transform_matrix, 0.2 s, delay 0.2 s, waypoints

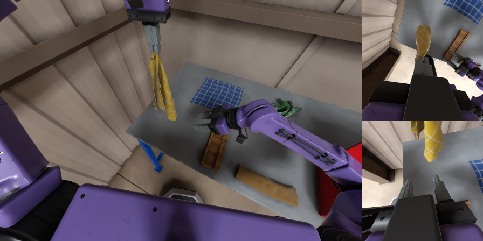R 406 -19 179, 23 73 -64, 95 -30 0, 50. L 496 146 403, 0 0 -100, -9 -100 0, 2. Base. Head 9 56. Camera 121 11 600, 55 8 -83, 15 -99 0
right matrix: 0.194 0.954 0.228 0.406 0.612 -0.300 0.732 -0.019 0.767 -0.003 -0.642 0.179; gripper: 0.050
left matrix: 0.996 -0.091 -0.003 0.496 -0.091 -0.996 -0.001 0.146 -0.003 0.001 -1.000 0.403; gripper: 0.002
base: 0.000 0.000 0.000
head: 0.151 0.978

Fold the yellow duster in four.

right matrix: 0.192 0.954 0.230 0.406 0.621 -0.300 0.724 -0.020 0.760 0.004 -0.650 0.179
left matrix: 0.985 0.173 0.003 0.497 0.173 -0.985 0.003 0.141 0.003 -0.002 -1.000 0.403; gripper: 0.003
base: 0.000 0.000 -0.001
head: 0.151 0.976
